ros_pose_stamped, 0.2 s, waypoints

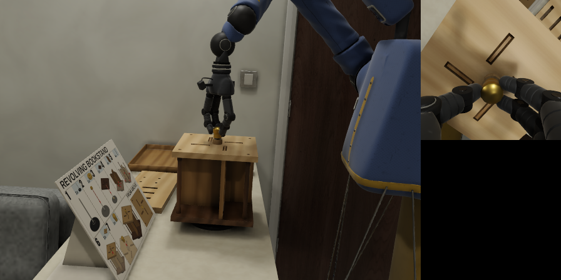R 619 178 319, 0 1 -100, 66 -75 -1, 20, tips 0 -23 176, 15 21 177, -15 19 177. Base. Camera 460 1403 581, 14 -96 -24, -99 -16 4
pose: {position: {x: 0.6188, y: 0.1784, z: 0.3189}, orientation: {x: -0.936, y: -0.351, z: -0.002, w: 0.006}}
gripper: {position: 0.0204}
thumb: {thumb_x: 0.0000, thumb_y: -0.0231, thumb_z: 0.1763}
index: {index_x: 0.0152, index_y: 0.0208, index_z: 0.1773}
middle: {middle_x: -0.0152, middle_y: 0.0188, middle_z: 0.1775}
base: {forward: 0.0000, left: 0.0000, turn_left: 0.000}

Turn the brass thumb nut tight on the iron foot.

pose: {position: {x: 0.6187, y: 0.1790, z: 0.3189}, orientation: {x: -0.991, y: -0.132, z: 0.001, w: 0.004}}
gripper: {position: 0.0054}
thumb: {thumb_x: 0.0000, thumb_y: -0.0083, thumb_z: 0.1706}
index: {index_x: 0.0152, index_y: 0.0096, index_z: 0.1736}
middle: {middle_x: -0.0152, middle_y: 0.0091, middle_z: 0.1741}
base: {forward: 0.0000, left: 0.0001, turn_left: 0.000}
